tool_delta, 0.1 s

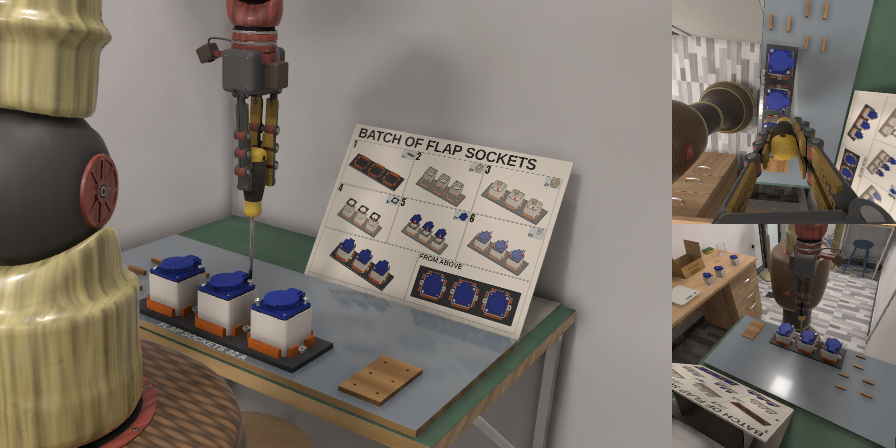R -107 301 1128, 0 100 0, 44 0 90, 31. Camera 559, 1 31 95, 100 -5 0

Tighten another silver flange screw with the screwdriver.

R501501499500500443491
